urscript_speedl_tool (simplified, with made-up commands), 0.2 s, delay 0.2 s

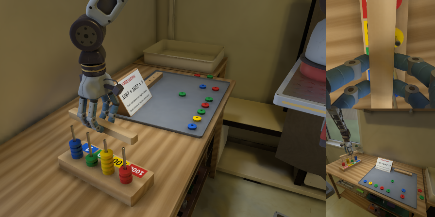R -172 397 626, 1 100 0, -54 1 -84, 22, tips 18 -17 146, 18 21 146, -18 20 146, -18 -18 146. Base. Camera 587, 0 49 87, 100 -1 0

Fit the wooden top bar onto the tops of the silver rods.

speedl(in_tool([0.000, 0.088, 0.009, 0.00, 0.00, -0.11]), a=5)
rq_move(240)
set_thumb([0.000, 0.000, 0.000])
set_index([0.000, 0.000, 0.000])
set_middle([0.000, 0.000, 0.000])
set_ring([0.000, 0.000, 0.000])
set_base([0.000, 0.000, 0.00])
